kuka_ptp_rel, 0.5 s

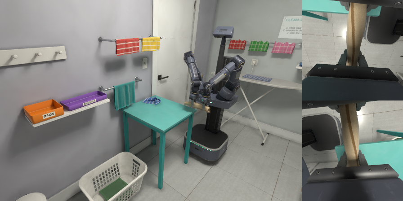R joints -22 44 7 104 -32 47 -36, 414 -20 83, -1 0 -100, 100 -2 -1, 31. L joints -10 38 10 110 -37 45 -44, 417 99 82, 0 0 -100, -100 2 0, 30. Torso joints 442. Base. Camera 1824 714 796, -67 -62 -40, -68 73 1

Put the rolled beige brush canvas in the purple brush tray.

R: GRIP(27.0)
L: GRIP(26.2)
SET_base({forward 0.0, left 24.3, turn_left 0.00})
